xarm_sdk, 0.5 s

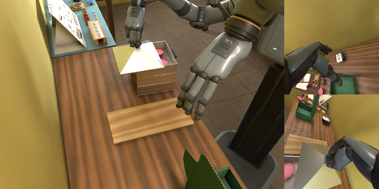R 381 -519 290, 1 0 -100, 87 49 1, 25, tips 16 25 123, 25 66 125, 6 67 124, -14 42 56. L 602 -79 471, 0 0 -100, -100 0 0, 96, tips 17 13 122, 29 -106 123, 6 -107 125, -18 -107 121. Base. Camera 948 88 840, -48 -49 -72, -72 70 0
right.set_servo_cartesian([381.4, -519.2, 289.5, 179.5, 0.6, 119.6])
right.set_gripper_position(221)
right.move_thumb(16.0, 25.0, 123.5)
right.move_index(25.3, 66.4, 125.0)
right.move_middle(5.6, 66.6, 124.3)
right.move_ring(-13.5, 42.4, 56.3)
left.set_servo_cartesian([601.7, -79.3, 470.9, 179.9, 0.0, -90.0])
left.set_gripper_position(850)
left.move_thumb(16.8, 12.7, 122.0)
left.move_index(29.1, -106.0, 123.5)
left.move_middle(5.6, -106.9, 124.6)
left.move_ring(-18.0, -107.0, 121.0)
base.move(0.0, 0.0, 0.0)

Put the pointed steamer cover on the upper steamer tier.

right.set_servo_cartesian([319.9, -513.7, 278.5, 179.7, 0.0, 119.2])
right.set_gripper_position(88)
right.move_thumb(18.5, 43.2, 118.6)
right.move_index(24.3, 56.0, 122.2)
right.move_middle(5.6, 59.7, 121.7)
right.move_ring(-13.3, 41.7, 57.0)
left.set_servo_cartesian([601.5, -78.8, 471.1, 180.1, 0.0, -90.0])
base.move(-0.1, -0.1, 0.0)
